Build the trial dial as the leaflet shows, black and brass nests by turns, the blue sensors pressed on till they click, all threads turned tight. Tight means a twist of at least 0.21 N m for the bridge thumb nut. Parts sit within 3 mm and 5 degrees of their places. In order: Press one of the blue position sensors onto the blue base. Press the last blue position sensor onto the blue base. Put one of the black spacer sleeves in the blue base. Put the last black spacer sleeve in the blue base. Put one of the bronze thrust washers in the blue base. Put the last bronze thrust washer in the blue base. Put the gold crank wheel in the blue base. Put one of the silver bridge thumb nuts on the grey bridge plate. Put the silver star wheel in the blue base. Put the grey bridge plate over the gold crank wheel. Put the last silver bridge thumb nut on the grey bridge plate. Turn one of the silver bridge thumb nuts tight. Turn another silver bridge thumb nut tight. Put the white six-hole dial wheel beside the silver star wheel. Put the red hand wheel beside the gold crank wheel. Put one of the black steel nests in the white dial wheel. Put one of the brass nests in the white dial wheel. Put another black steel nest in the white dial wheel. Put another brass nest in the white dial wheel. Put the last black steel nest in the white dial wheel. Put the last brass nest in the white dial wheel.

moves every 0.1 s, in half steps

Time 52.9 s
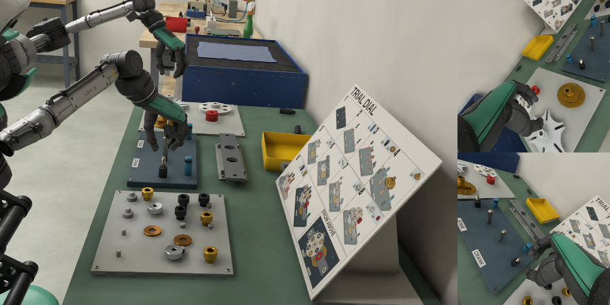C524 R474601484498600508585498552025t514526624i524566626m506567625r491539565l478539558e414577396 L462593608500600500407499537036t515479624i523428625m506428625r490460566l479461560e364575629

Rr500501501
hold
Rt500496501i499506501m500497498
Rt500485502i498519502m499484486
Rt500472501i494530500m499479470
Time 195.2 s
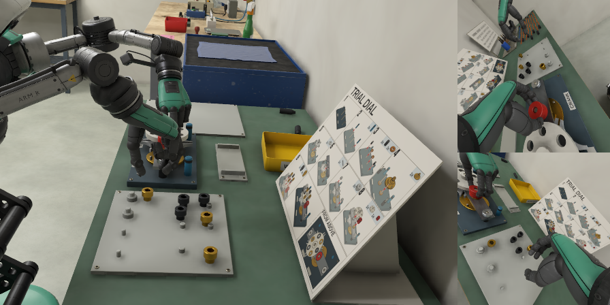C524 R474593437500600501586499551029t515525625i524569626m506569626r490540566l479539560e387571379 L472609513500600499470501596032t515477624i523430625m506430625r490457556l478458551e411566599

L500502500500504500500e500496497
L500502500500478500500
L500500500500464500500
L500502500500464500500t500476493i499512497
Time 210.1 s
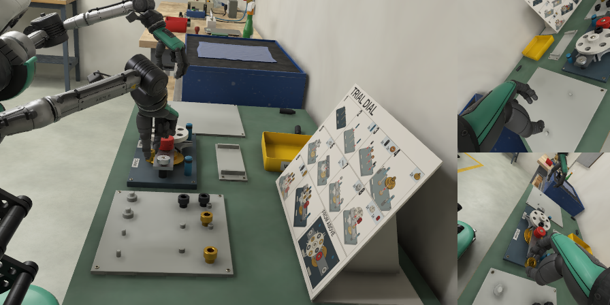C524 R467602481500600500508500600015t515530624i524560625m506561625r490541557l478541551e412567396 L462593608500600501407500536045t515484624i524424625m506424625r490459566l479461560e362572629

R488480603500488500500t502522492r500502499
R489486604500490500500t502523492i498489496
R488494605502490499500i497488496
R488498605502488499500e539484577
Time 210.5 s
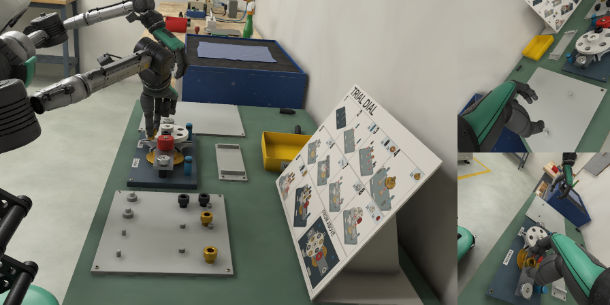C524 R464599504500600500500500600015t515530624i524560625m506561625r490543556l478541551e422563411 L462594608500600501407500536045t515484624i524424625m506424625r490459566l479461560e362572629

R488504603502488499500e535490578
R488512597502490499500e529496574
R491524574500492500500e522506559
R494528546500494500500e515512537
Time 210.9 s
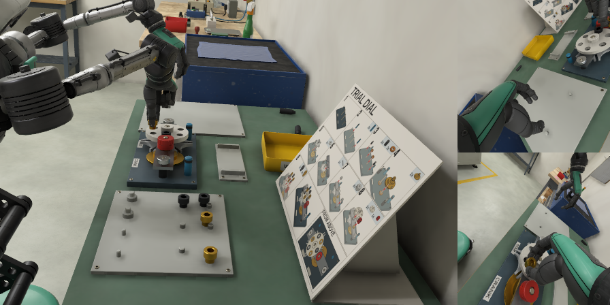C524 R462602524500600499492501600015t515530624i523560626m506561625r490543556l478541551e429562427 L462594609500600501407500536045t515484624i524424625m506424625r490459566l479461560e362572629

R498518520502496499500e507510515
R498506504e501502502
R499500498
hold
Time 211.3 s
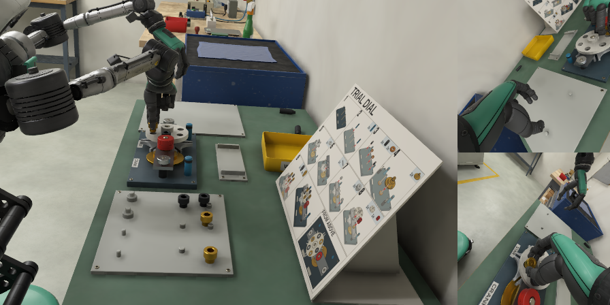C524 R462604526501600500490500599015t515530624i523560626m506561625r490543556l478541551e430563429 L462594608500600501407500536045t515484624i524424625m506424625r490459566l479461560e362572629

R500500500
R500502500502500499500
R500506500503500497500
R500512500503500497500
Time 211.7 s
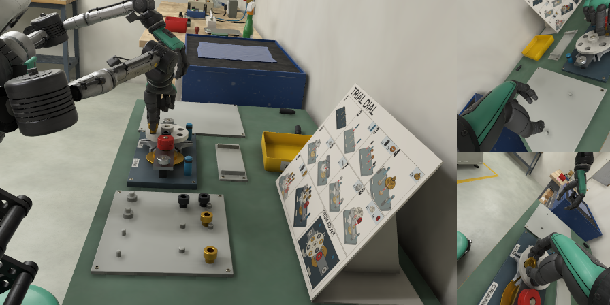C524 R462605527501600501490499599015t515530624i523560626m506561625r490543556l478541551e430564428 L462594608500600501407500536045t515484624i524424625m506424625r490459566l479461560e362572629

R499516498
hold
R500502500
hold
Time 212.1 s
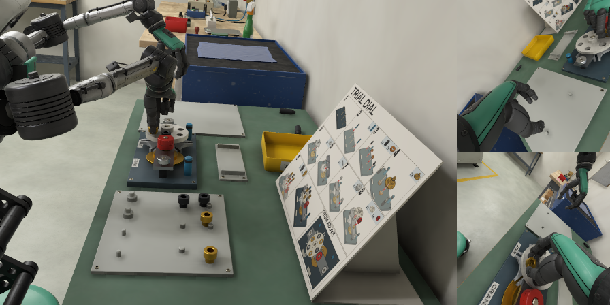C524 R462607527502600501490499599015t515530624i523560626m506561625r490543556l478541551e430565427 L462594608500600501407500536045t515484624i524424625m506424625r490459566l479461560e362572629

hold
R499504498t502518495i499491497m500492497
R500510497t500506499i500497499m500497499
Rt500499500i500501500m500501500
Rt500499500i499502500
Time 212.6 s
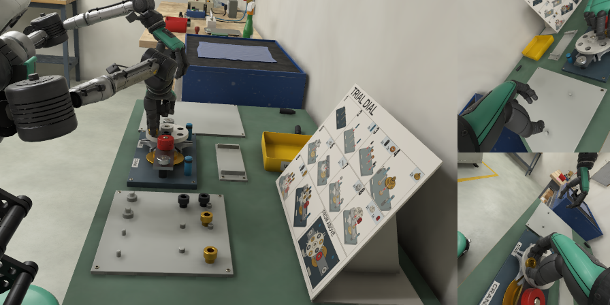C524 R462609526502600502490499599018t514529625i524561626m506562626r490543556l478541551e430566427 L462594608500600501407500536045t515484624i524424625m506424625r490459566l479461560e362572629

Rt500499500i499502500m500502500
R500496500t500501500i500499500m500500499
R502480493500502500500t500498500i500502500m500503500
R508464481500506500500t501495500i500507500m500506500r500498503l500499502
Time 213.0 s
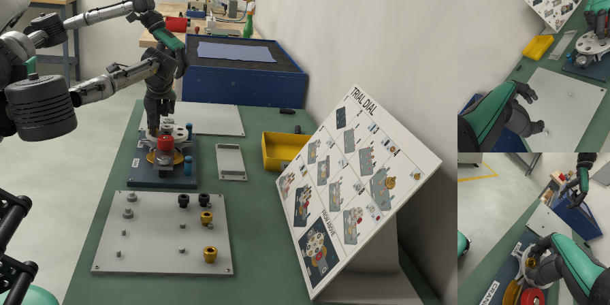C524 R462607526502600501490499600021t514527625i523563626m506564625r490543556l478541551e430565427 L462594608500600501407500536045t515484624i524424625m506424625r490459566l479461560e362572629

R519466451500512500500r500497504l500498505e484484464
R531478421500516500500t500499500r500498506l500499504e477492444
R536488404498518501500t500501500i500501500e474500436
R539496402500520503500l501500502e472508437
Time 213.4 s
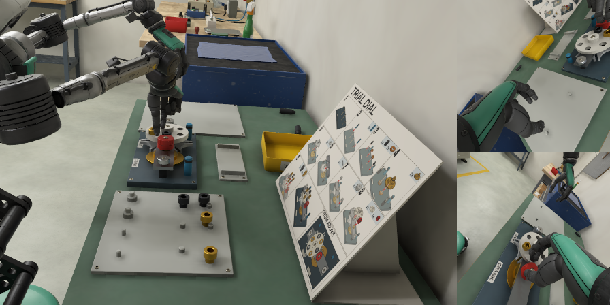C524 R468602511502600501501499600030t515524625i523570626m506569625r490540562l478540556e425564416 L462594608500600501407500536045t515484624i524424625m506424625r490459566l479461560e362572629

R540498403500520503500r500500502e471508441
R537502403498518501500r500500502l500500502e470508447
R538504404498518501500r500500502l500500502e469506453
R540506403498520501500r500500502
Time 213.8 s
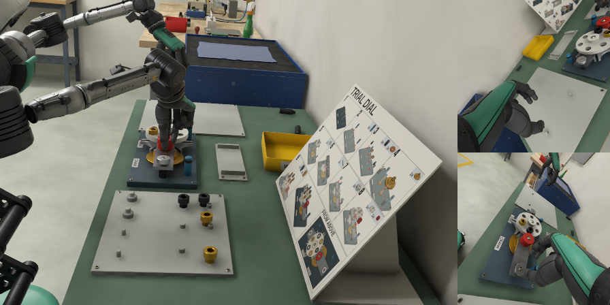C524 R476602490501600501515498599030t515525625i523570626m506569625r490540564l478540558e419565405 L462593608500600501407500536045t515484624i524424625m506424625r490459566l479461560e362571629

R539514402498520501500
R538518404498518501500r500500501l501499501
R538524407498518501500
R534534415498518501500
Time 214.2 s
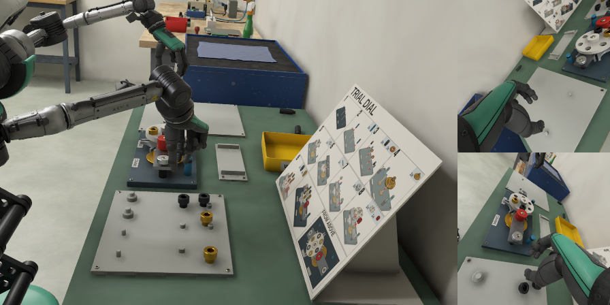C524 R484606470500600501529499596030t515525625i523570626m506569625r490540566l479539559e413569397 L462594608500600501407500536045t515484624i524424625m506424625r490459566l479461560e361571629

R522540438500516500500e482512478
R512540464499512498500
R507524487
R503506497
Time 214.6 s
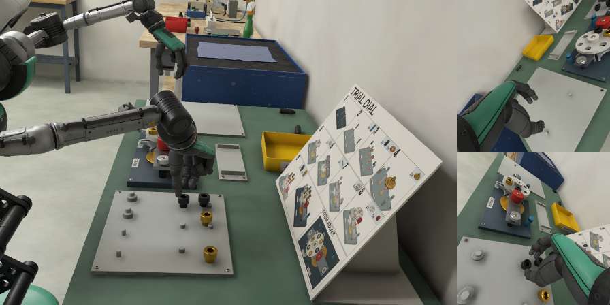C524 R488614460500600501538499593030t515525625i523570626m506569625r490540566l479539560e410572393 L462594608500600501407500536045t515484624i524424625m506424625r490459566l479461560e362572629

R498500501
hold
hold
hold
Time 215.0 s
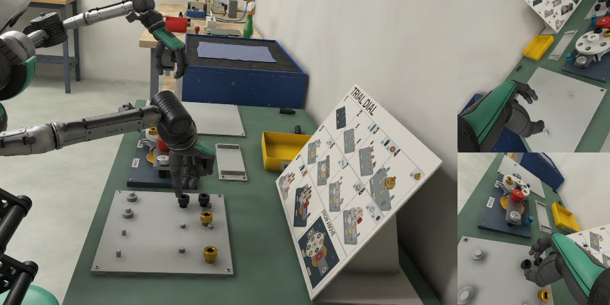C524 R488614460500600500538500593030t515525625i523570626m506569625r490540566l479539560e410572394 L462594608500600501407500536045t515484624i524424625m506424625r490459566l479461560e362572629

R500514500
R500526500t500504500i501496500m500497500
R500530500t500506500i501494500m500495500
R500522500t500506500i500494500m500495500
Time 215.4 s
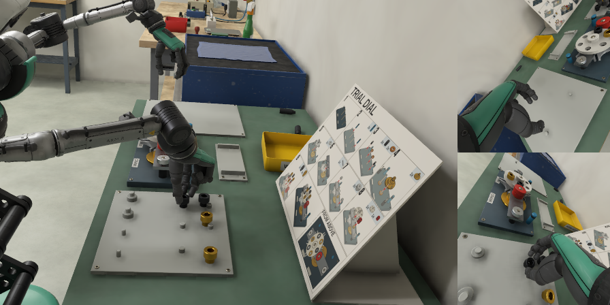C524 R488619460500600500538500593021t515529625i524565626m506565625r490540566l479539560e411573393 L462594608500600501407500536045t515484624i524424625m506424625r490459566l479461560e362572629

R499512498t500505500i500493500m500495500
Rt500500499i500498500m500495500
R500500500t500506498i499496499m500498499
Rt501516495i498493497m500495497r500500497l500501498
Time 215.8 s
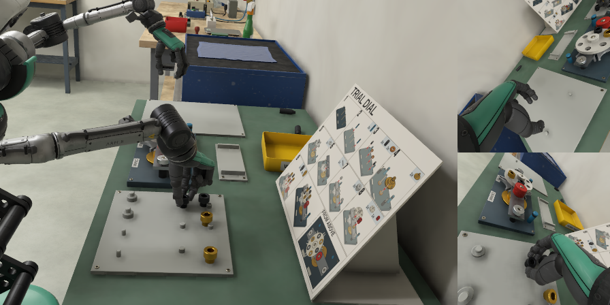C524 R488620460500600500538500593018t515530624i524562626m506563625r490540566l479539559e411574393 L462594608500600501407500536045t515484624i524424625m506424625r490459566l479461560e362572629

Rt502525492i498489496m500491496l500500497
Rt503525491i498488495m499490495r500500497l501500497
Rm499489495r500500497l501501498
Rr500500497l501501498
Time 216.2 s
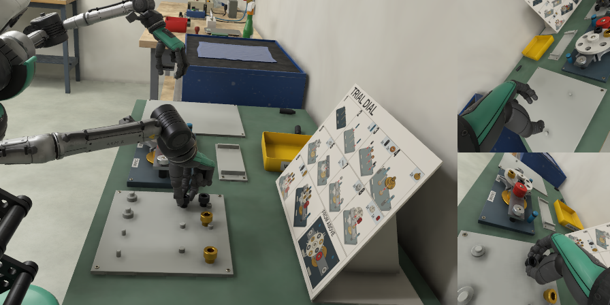C524 R488620460500600500538500593015t515532624i524562625m506563625r490540562l479540556e411574393 L462594608500600501407500536045t515484624i524424625m506424625r490459566l479461560e362572629

Ri498487496r500500497l500500498
R500488500r500500497l500500498
R498472501500502500500
R496448511500506500500r500501498l500501498
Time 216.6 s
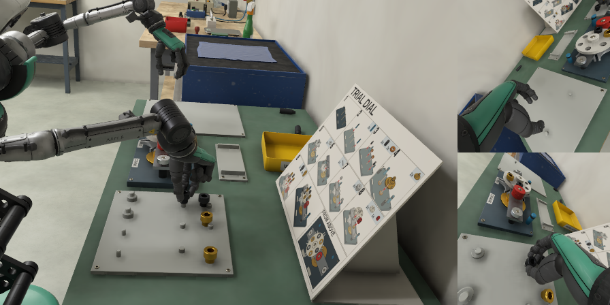C524 R488616460500600500539500592015t515532624i524562626m506563625r490540559l479540553e411573393 L462594608500600501407500536045t515484624i524424625m506424625r490459566l479461560e362572629

R489432524500510500500e498470504
R481432549500514500500e503466510
R471440570500516500500t502523492r499501498l500501499e507464515
R466454585500516500500e508466519
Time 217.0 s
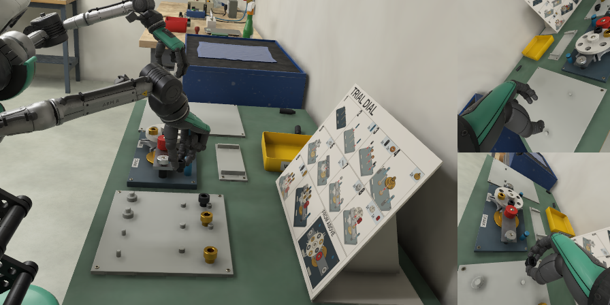C524 R483603472500600500548500588015t515532624i524562626m506563625r490541557l478541552e411567395 L462594608500600501407500536045t515484624i524424625m506424625r490459566l479461560e362572629

R463466591500516500500e513466526
R462476596500514500500r500502499l500500499e521468535
R462482596500514500500e520468538
R462486596500516500500e521464545
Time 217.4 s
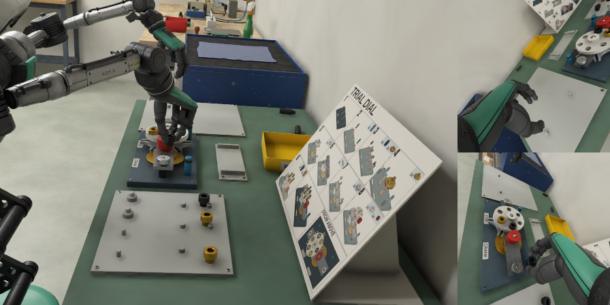C524 R475598493500600500557500582015t515532624i524562626m506563625r490543556l478542551e415559402 L462594608500600501407500536045t515484624i524424625m506424625r490459566l479461560e362572629

R462492596500516500500e522462552
R461494598502516499500e521462558
R460496597502516499500e520464563
R462500596500516500500e517462569
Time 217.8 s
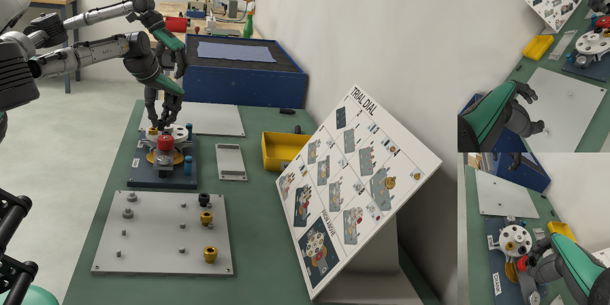C524 R467597513500600500567500575015t515532624i524562626m506563625r490543556l478542551e419551414 L462594608500600501407500536045t515484624i524424625m506424625r490459566l479461560e362572629

R462502596500516500500e516464577
R462512596502516499500e514470581
R464520589503516500500e510476579
R475530564501514502500
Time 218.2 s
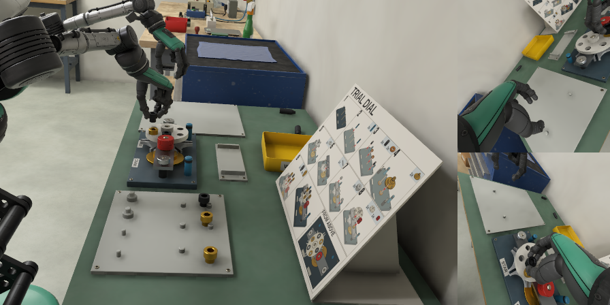C524 R460601533500600501575500567015t515532624i524562626m506563625r490543556l478542551e422545432 L462594608500600501407500536045t515484624i524424625m506424625r490459566l479461560e362572629

R485534538500510500500
R493522516
hold
hold
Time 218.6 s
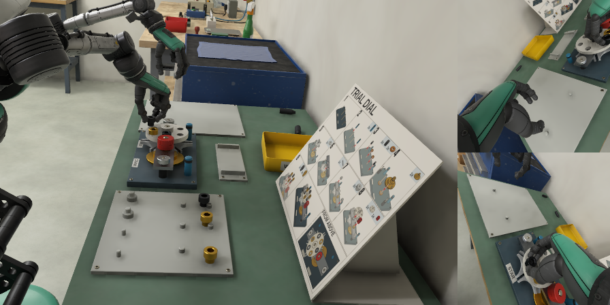C524 R459605536500600500577500564015t515532624i524562626m506563625r490543556l478542551e423544437 L462594608500600501407500536045t515484624i524424625m506424625r490459566l479461560e362572629

hold
R507502497500500497500
R515506496
R510506497500500497500
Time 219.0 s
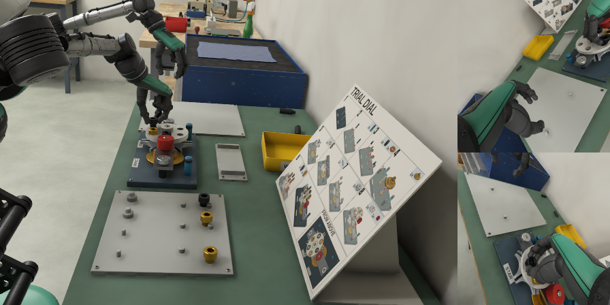C524 R461605536501600500577499564015t515532624i524562626m506563625r490543556l478542551e424545437 L462594608500600501407500536045t515484624i524424625m506424625r490459566l479461560e362572629

R504504499
R500506500t501523491m500490496
R500510500
R498508501
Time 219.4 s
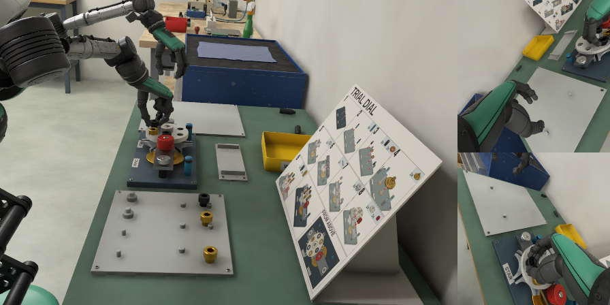C524 R461607536502600501577498564015t514532624i524562626m506563625r490543556l478542551e424546437 L462594608500600501407500536045t515484624i524424625m506424625r490459566l479461560e362572629

hold
R499500498
hold
Rt502517495i498490497m500492497
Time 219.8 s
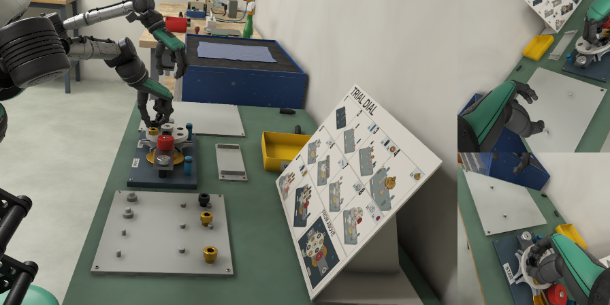C524 R461607536502600501577498564015t514532624i524562626m506563625r490543556l478542551e424546437 L462594608500600501407500536045t515484624i524424625m506424625r490459566l479461560e362572629

R500504500t500506498i499497499m500497499
R500510503t500499500i500501500m500501500
Rt500499500i500501500m500501500
Rt500499500i500502500m500502500
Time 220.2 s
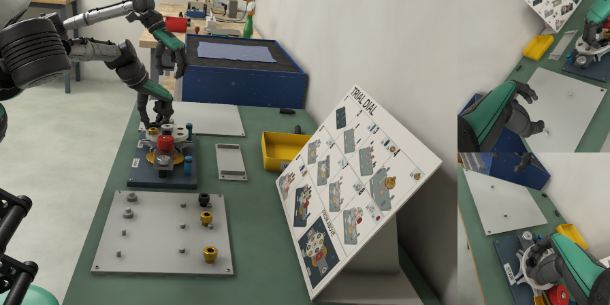C524 R461609536502600501577498564019t514530624i524563626m506564625r490543556l478542551e425546437 L462594608500600501407500536045t515484624i524424625m506424625r490459566l479461560e362572629

Rt500499500i500503500m500503500
R502496499t500497500i500505500m500505500
R502478496500502500500t500496500i500505500
R506460488500506500500t500498500e488482492
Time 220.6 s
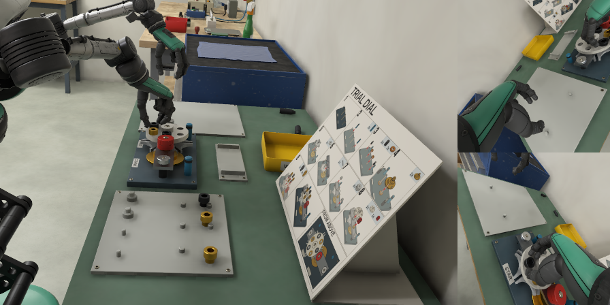C524 R461607536502600500577498564026t514527624i524568626m506569625r490543556l478542551e424546437 L462594608500600501407500536045t515484624i524424625m506424625r490459566l479461560e362572629

R517458461500510500500t501498500r500498504l500499504e485482471
R530470432500514500500m500499500l500499503e484492449
R538484413501516502500r500498507l501498505e484502436
R542496406501518502500r500500504l500500503e483508434
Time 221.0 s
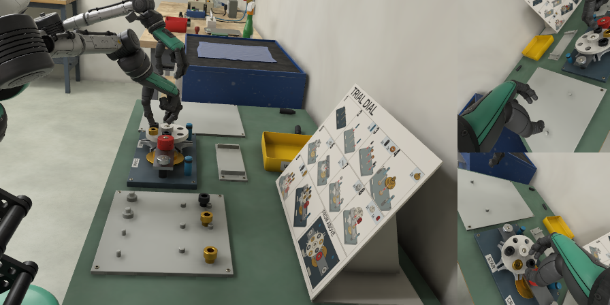C524 R468600521502600501584498555028t515525624i524569626m506569625r490541562l478540555e421544428 L462594608500600501407500536045t515484624i524424625m506424625r490459566l479461560e362572629

R541498405500518500500m501500500r500500504l500500503e481510435
R540500406498516501500e481512441
R540500406498516501500r500500502l501500502
R541502408498518501500i500499500r500500502
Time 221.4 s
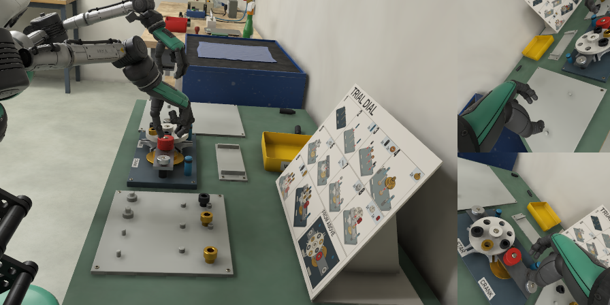C524 R476601500501600501590498544028t515525624i524569626m507569625r490541565l478540558e416547414 L462594608500600501407500536045t515484624i524424625m506424625r490459566l479461560e362572629

R542502406500518500500
R542502406500518500500r500499501l500499501e475514453
R540504406498518501500
R541504408498518501500
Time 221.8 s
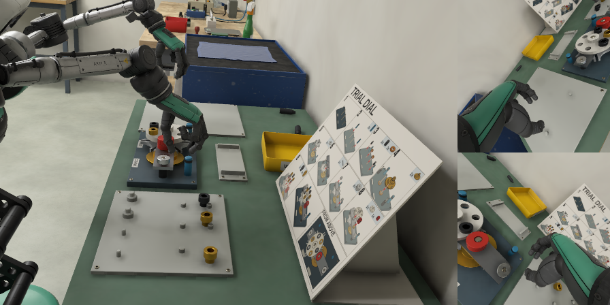C524 R485601480500600501595499531028t515525624i524568626m507569625r490540566l478539559e412550404 L462594608500600501407500536045t515484624i524424625m506424625r490459566l479461560e362572629

R541508408500516500500
R541510408500516500500e480516470
R541514408500518500500
R539516409499518498500
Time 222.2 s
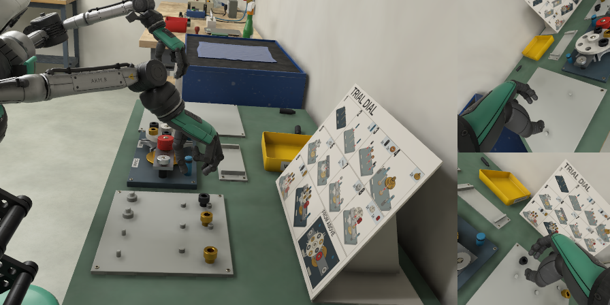C524 R494604460500600502598499519028t515525624i524568626m507569625r490540566l478539559e408555397 L462593608500600501407500536045t515484624i524424625m506424625r490459566l479461560e362572629

R539528412497518500500
R537536419498516501500
R525540441500514500500e498516491
R514538466500510500500e499508496
